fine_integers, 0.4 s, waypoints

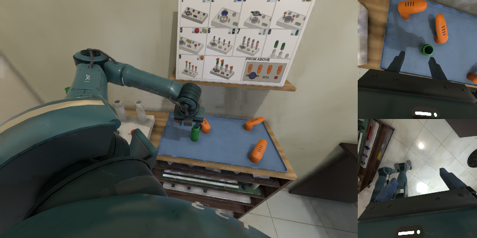R 283 -361 257, 0 0 -100, 0 -100 0, 110. L 384 346 141, 30 26 -92, 65 -76 0, 62. Base. Head 49 41. Camera 84 64 528, 49 57 -66, 76 -65 0
28257,-36138,25680,31411,-6,-9,11000,38428,34578,14131,-27575,-10224,-5780,6216,0,0,0,8622,7204

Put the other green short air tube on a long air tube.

28222,-36146,25705,31421,-9,-6,11000,41155,32322,12029,-27708,-10105,-5685,6268,-2,-2,0,8601,7199
